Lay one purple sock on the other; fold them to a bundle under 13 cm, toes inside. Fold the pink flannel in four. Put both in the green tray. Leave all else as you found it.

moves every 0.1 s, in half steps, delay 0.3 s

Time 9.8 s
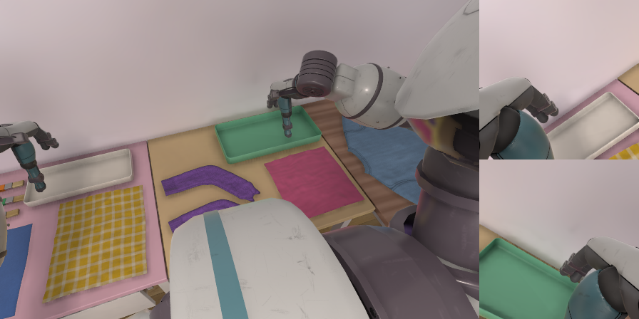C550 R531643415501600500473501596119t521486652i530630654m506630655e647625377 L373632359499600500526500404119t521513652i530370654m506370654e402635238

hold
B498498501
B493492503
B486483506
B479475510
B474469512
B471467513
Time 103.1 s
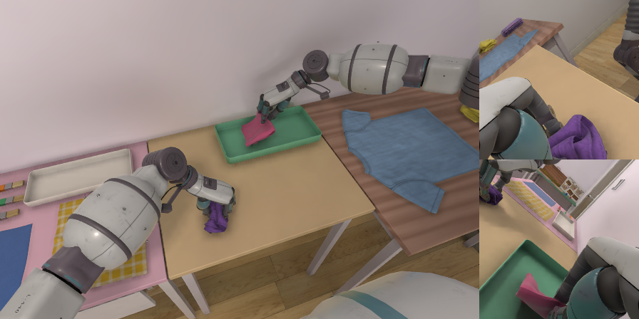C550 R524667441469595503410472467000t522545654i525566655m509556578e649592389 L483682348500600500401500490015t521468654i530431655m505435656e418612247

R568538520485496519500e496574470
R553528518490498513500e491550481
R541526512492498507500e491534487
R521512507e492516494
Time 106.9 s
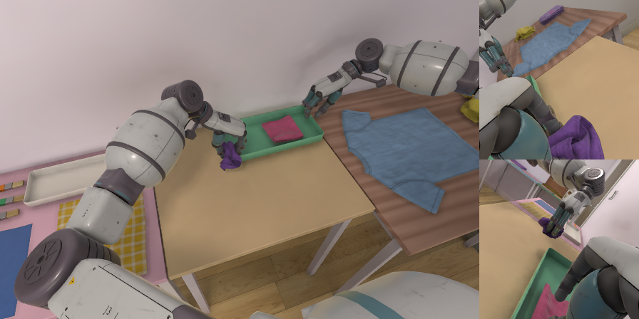C550 R566656434476597495409476467011t522535653i523581655m508554593e685594375 L493662398501600499404500473014t520468654i530432655m505434656e434615293

R551496442503500479500 L520516600501496503500
R549494446502500481500 L517544578
R544494452502500486500 L511568549504498502500i499511496m500508496
R539494458502500492500 L502576521e524522511
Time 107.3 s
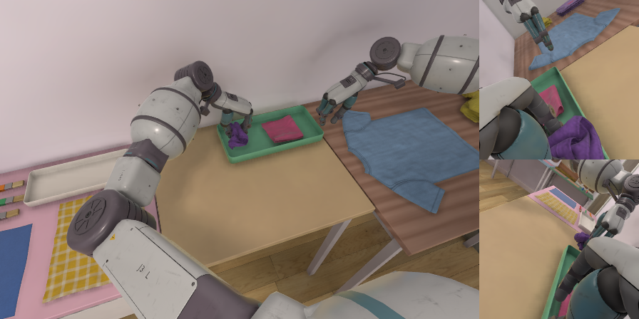C550 R576654424489599498406489467011t522535653i523581655m508554593e694588371 L497661418501600499405501468014t520468654i530432655m506434656e443614307

R531494466500500496500 L498568504
R526496472 L496554498
R517498482 L501538498
L500520500
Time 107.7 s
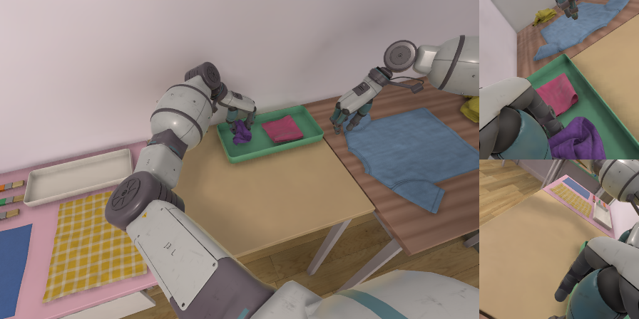C550 R587653413499600500405499467011t522535653i523581655m508554593e704583365 L499674430500600500405500467014t520468654i530432655m505434656e453617316

R501500498
hold
hold
L500500500t503485497i500505498m501503498
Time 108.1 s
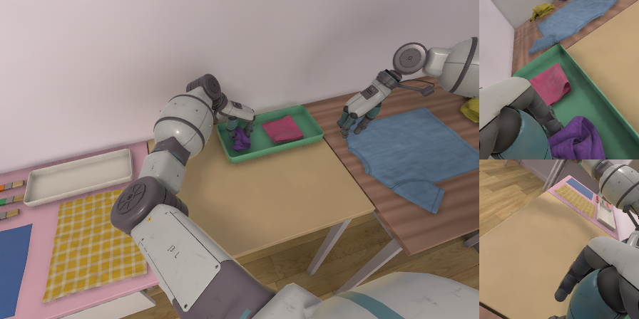C550 R590653410500600500405500467011t522535653i523581655m508554593e707583363 L499680430500600500405500467014t519468654i530432655m505435656e454619316

L500498500t502504500i500484502m500482502
Lt502526500i500466502m500461501
L499496502t501533499i499462500m501460499
L499494502t501530498i499469497m501473497
L500492500t500513499i500481497m501483497
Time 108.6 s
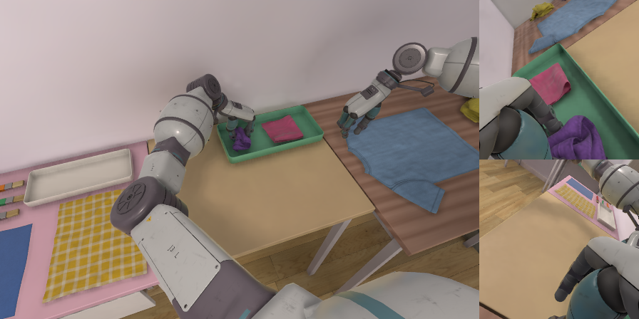C550 R590653410500600500405500467011t522535653i523581655m508554593e707583363 L499680429500600500405500467026t521470654i530422657m505424657e454619316

L501492498
L500490500t500499500i500497499
L499488502m500498500
L500488500
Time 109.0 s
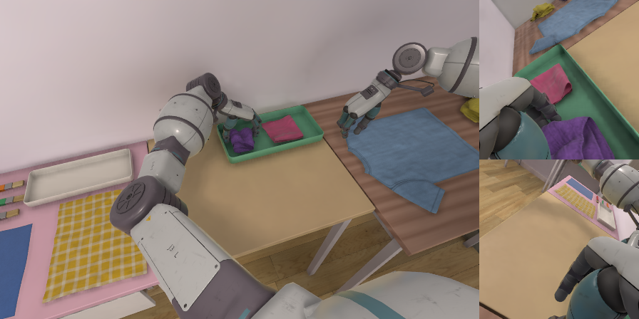C550 R590653410500600500405500467011t522535653i523581655m508554593e707583363 L499679430500600500405500467097t521502653i530384655m506386655e454619316

L500486500
L500482500
L500466500
L498450499
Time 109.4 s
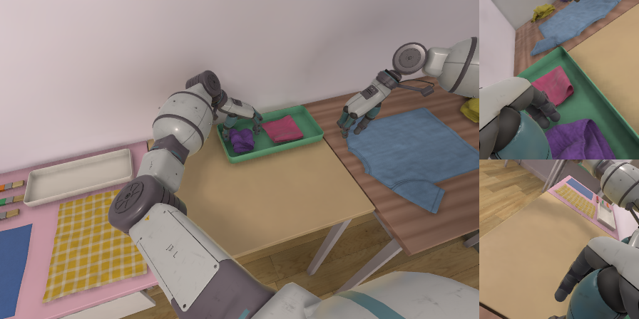C550 R590653410500600500405500467011t522535653i523581655m508554593e707583363 L499677430500600501405500467098t521501653i529383654m506383654e453618316

L495428497e481466502
L489414495e477460503
R500500500 L481408493e474460499
L472420489e474466495
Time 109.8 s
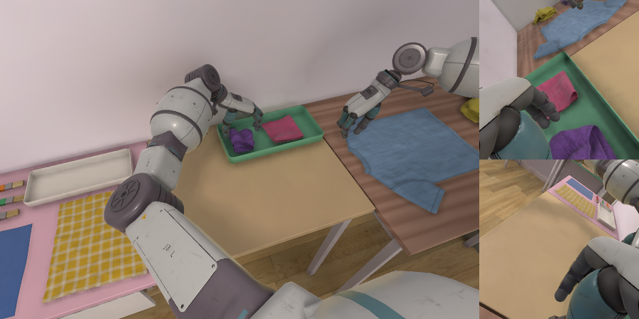C550 R590653410500600500405500467011t522535653i523581655m508554593e707583363 L499670430500600501405500467098t521501653i529383654m506383654e452616316

L462430487
L458442485
R500500500 L462454487
L469464490
